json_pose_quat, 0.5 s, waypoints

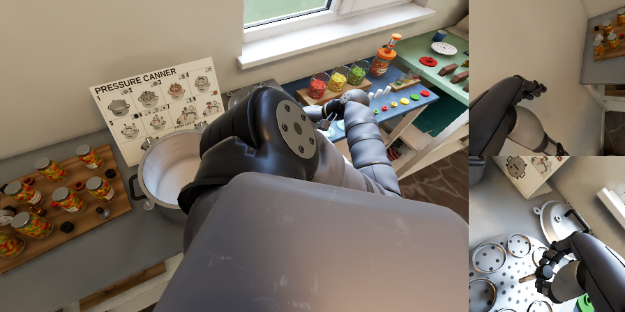R -60 -633 118, -1 1 -100, 83 -56 -2, 19, tips 15 29 124, 24 63 125, 6 63 125, -10 40 61, -21 40 56. L 423 285 480, 0 0 -100, -96 27 0, 96, tips 15 12 123, 21 -106 124, 4 -106 125, -13 -107 122, -28 -104 102. Base. Head -78 55. Camera 65 -71 726, 12 -56 -82, -98 -21 0
{"right": {"position": [-0.060, -0.633, 0.118], "rotation": [0.008, -0.883, -0.470, 0.001], "gripper": 0.019, "thumb": [0.015, 0.029, 0.124], "index": [0.024, 0.063, 0.125], "middle": [0.006, 0.063, 0.125], "ring": [-0.010, 0.040, 0.061], "little": [-0.021, 0.040, 0.056]}, "left": {"position": [0.423, 0.285, 0.480], "rotation": [0.000, -0.603, 0.798, 0.000], "gripper": 0.096, "thumb": [0.015, 0.012, 0.123], "index": [0.021, -0.106, 0.124], "middle": [0.004, -0.106, 0.125], "ring": [-0.013, -0.107, 0.122], "little": [-0.028, -0.104, 0.102]}, "base": [0.000, 0.000, 0.000], "head": [-1.361, 0.959]}

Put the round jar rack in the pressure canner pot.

{"right": {"position": [-0.030, -0.627, 0.238], "rotation": [0.007, -0.855, -0.518, 0.001], "gripper": 0.004, "thumb": [0.017, 0.054, 0.116], "index": [0.022, 0.050, 0.121], "middle": [0.005, 0.051, 0.120], "ring": [-0.010, 0.041, 0.057], "little": [-0.021, 0.041, 0.052]}, "left": {"position": [0.422, 0.285, 0.480], "rotation": [-0.001, -0.607, 0.795, 0.001]}}
